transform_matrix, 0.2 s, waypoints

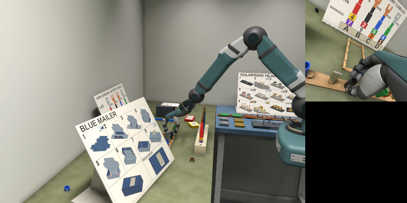R 638 -10 859, 2 10 -99, 98 -19 0, 21, tips 15 29 124, 24 65 125, 6 65 125. Base. Camera 216 1156 1339, 40 -88 -25, -91 -41 0
matrix: 0.189 0.982 0.022 0.638 0.976 -0.190 0.103 -0.010 0.105 0.002 -0.994 0.859; gripper: 0.021; thumb: 0.015 0.029 0.124; index: 0.024 0.065 0.125; middle: 0.006 0.065 0.125
base: 0.000 0.000 0.000

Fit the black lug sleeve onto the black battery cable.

matrix: 0.190 0.982 0.023 0.637 0.976 -0.191 0.101 -0.011 0.104 0.003 -0.995 0.852; gripper: 0.015; thumb: 0.015 0.033 0.124; index: 0.024 0.060 0.125; middle: 0.006 0.061 0.125
